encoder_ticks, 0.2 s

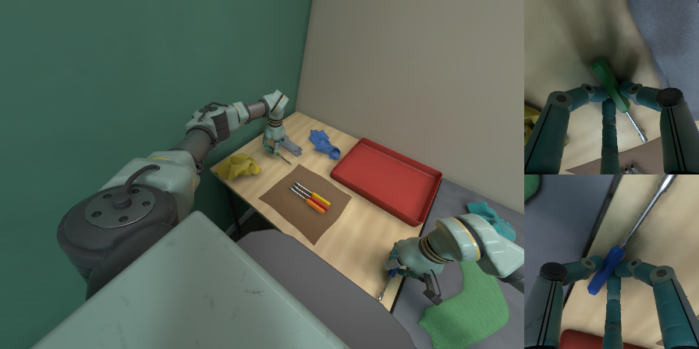R joints 69 41 -87 114 -142 105 137, 429 -175 15, 0 0 -100, 12 99 0, 13, tips 0 -20 146, 8 8 142, -8 8 142. L joints 70 41 -73 55 -135 101 -29, 599 406 17, 0 0 -100, 99 -17 0, 14, tips 0 20 146, 9 -9 143, -8 -9 143. Torso joints 360. Base. Camera 85 50 590, 49 41 -77, 64 -77 0
2831,2512,1061,3343,430,3241,3606,13,0,-20,146,8,8,142,-8,8,142,2845,2517,1213,2671,510,3197,1722,14,0,20,146,9,-9,143,-8,-9,143,360,0,0,2048

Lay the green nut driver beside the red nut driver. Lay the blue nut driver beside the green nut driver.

2847,2513,1066,3352,440,3256,3603,0,0,-7,141,4,2,139,-4,2,139,2851,2524,1231,2690,486,3230,1715,11,0,15,145,12,-7,144,-10,-6,143,360,0,0,2048
